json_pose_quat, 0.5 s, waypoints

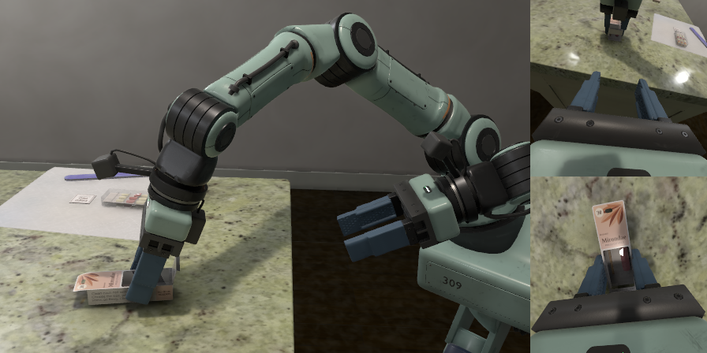R 541 -332 21, 28 -24 -93, -65 -76 0, 41. L 341 -147 77, 61 -68 -40, -74 -67 0, 56. Camera 907 182 429, -70 -60 -39, -65 76 2
{"right": {"position": [0.541, -0.332, 0.021], "rotation": [0.064, 0.922, -0.341, 0.175], "gripper": 0.041}, "left": {"position": [0.341, -0.147, 0.077], "rotation": [0.222, 0.765, -0.339, 0.501], "gripper": 0.056}}

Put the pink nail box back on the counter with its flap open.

{"right": {"position": [0.541, -0.332, 0.018], "rotation": [0.066, 0.921, -0.341, 0.178], "gripper": 0.064}, "left": {"position": [0.341, -0.147, 0.076]}}
